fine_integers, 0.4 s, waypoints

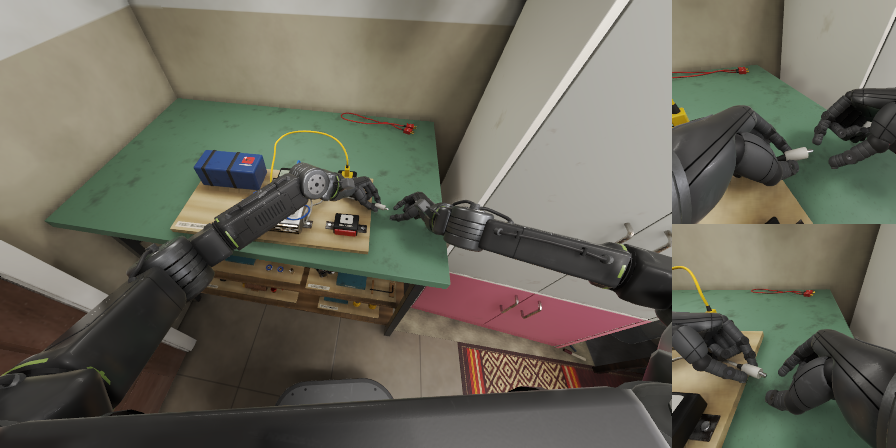R 518 -173 47, 27 62 -74, 92 -40 0, 11, tips 13 22 105, 13 56 105, 6 36 62, -8 34 56, -18 33 50. L 545 -127 44, -32 -62 -72, -88 47 0, 1, tips 13 -30 104, 13 -51 105, 5 -37 55, -8 -35 49, -18 -34 45. Base. Head -3 53. Camera 128 -5 532, 60 -3 -80, -5 -100 0
51808,-17263,4719,-21802,-14240,-8493,1131,1307,2239,10489,1253,5613,10515,572,3649,6213,-798,3356,5565,-1757,3330,4966,54463,-12707,4437,12541,-20837,5131,128,1257,-3000,10408,1341,-5085,10539,535,-3690,5497,-826,-3459,4939,-1823,-3447,4501,0,0,0,-491,9279

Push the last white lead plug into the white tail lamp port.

47736,-21502,5574,-19401,-16501,-7591,1158,1294,2249,10489,1241,5598,10510,568,3624,6231,-798,3358,5567,-1740,3330,4977,53729,-11481,8018,11435,-25294,4478,0,1362,-3802,10207,1441,-4386,10339,527,-3688,5483,-826,-3559,4939,-1800,-3452,4508,3,-6,-2,-461,9280
